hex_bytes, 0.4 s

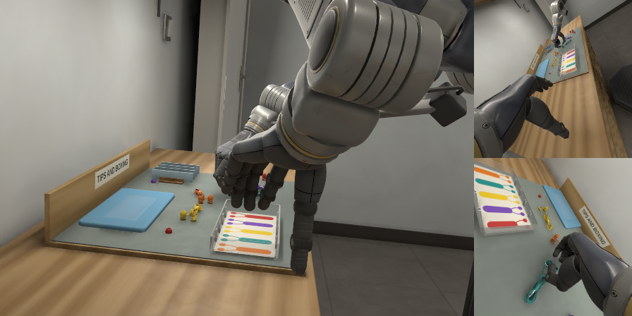R 12 283 988, -3 100 -2, -83 -4 -56, 7, tips 17 31 106, 18 63 108, 6 44 74, -10 40 65, -22 39 58. L 56 168 456, -6 98 19, 30 20 -93, 96, tips 15 12 123, 21 -106 124, 4 -106 125, -13 -107 122, -28 -104 102. Base. Camera 313, 2 21 98, 100 -8 0

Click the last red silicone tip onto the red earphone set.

80380677D800800800EC68008008008008008008077FD810800800800800800800800800800800800800000800800800800800800800800800800800800800800800800800800
